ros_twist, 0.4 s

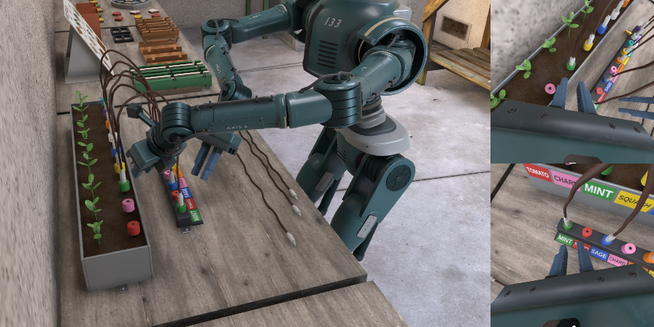R 501 164 97, 54 30 -79, 56 -82 7, 19. L 645 231 173, 31 -57 -76, -89 -46 -2, 19. Base. Camera 729 1196 744, -27 -82 -51, -95 31 0

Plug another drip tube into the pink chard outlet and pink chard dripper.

right_twist: {linear: {x: -0.091, y: -0.129, z: 0.027}, angular: {x: -0.56, y: 0.33, z: 0.33}}
right_gripper: {position: 0.019}
left_twist: {linear: {x: -0.151, y: 0.040, z: 0.033}, angular: {x: 0.61, y: 0.17, z: -0.15}}
left_gripper: {position: 0.019}
cmd_vel: {linear: {x: 0.000, y: 0.000}, angular: {z: 0.000}}
